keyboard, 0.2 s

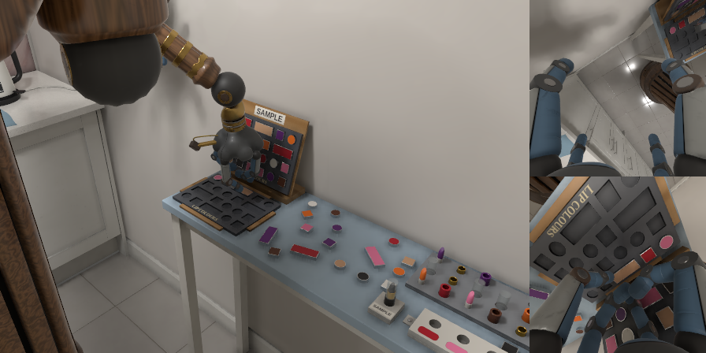R -55 657 1065, 11 99 13, 59 -17 79, 25, tips 0 -23 179, 34 0 132, 0 22 179, 17 0 149. L -385 381 1321, 0 100 0, 89 0 -46, 195, tips 0 110 179, 110 0 179, 0 -110 179, -110 0 179. Base. Camera 709, 0 52 86, 100 0 0

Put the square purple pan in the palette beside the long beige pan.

R> d18 r9 s18 k1 q7 l1 x1
